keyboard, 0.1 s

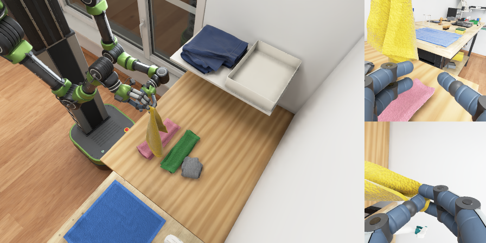R -106 815 566, 89 23 -39, 27 -96 3, 0, tips 0 -5 144, 12 1 146, -12 3 145. L -145 1045 702, -6 15 -99, -100 0 6, 30, tips 0 24 146, 12 -23 146, -12 -22 147. Base. Camera 1241, 4 85 52, 100 -5 0

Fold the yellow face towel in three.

R> a1 k3 j2
